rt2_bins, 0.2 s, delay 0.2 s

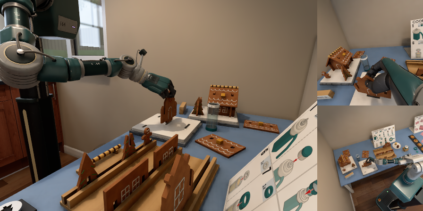R 573 -14 162, 36 64 -68, 89 -45 6, 3, tips 15 36 124, 23 54 126, 7 54 125, -10 43 56, -22 41 51. Base. Camera 622 -772 308, -12 96 -25, 99 13 2

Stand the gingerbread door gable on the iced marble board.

0 128 128 128 128 128 129 255 128 128 128 128 128 128 128 128 128 128 128 128 128 128 128 128 128 128
